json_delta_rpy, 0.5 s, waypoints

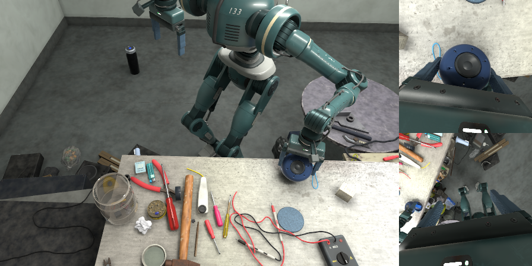R 414 40 1177, 0 0 -100, 0 -100 0, 110. L 268 533 853, 14 6 -99, 45 -89 1, 104. Camera 898 690 1699, -44 -46 -77, -73 69 1

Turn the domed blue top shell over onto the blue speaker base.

{"right": {"position": {"x": 0.2, "y": -0.3, "z": -0.1}}, "left": {"position": {"x": -17.7, "y": -9.6, "z": -2.3}, "rotation": {"roll": 8.6, "pitch": -16.5, "yaw": -2.4}, "grip": 0.86}}
